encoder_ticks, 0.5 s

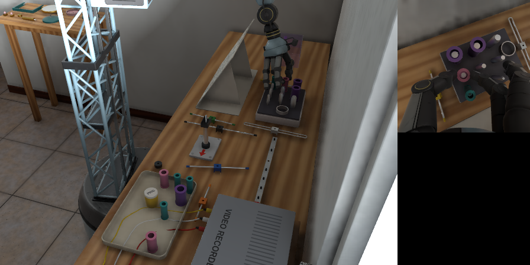R joints -39 71 -25 106 39 -5 119, 707 81 110, 35 -32 -88, -61 -79 4, 24, tips 0 -26 176, 30 95 176, 0 22 178, -30 97 175. Torso joints 805. Camera 499 -1423 937, -9 79 -61, 99 11 0
1605,2856,1758,3259,2497,1991,3407,24,0,-26,176,30,95,176,0,22,178,-30,97,175,805

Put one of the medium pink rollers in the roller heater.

1602,2842,1754,3270,2497,1994,3404,26,0,-27,176,30,95,176,0,23,178,-30,98,175,805
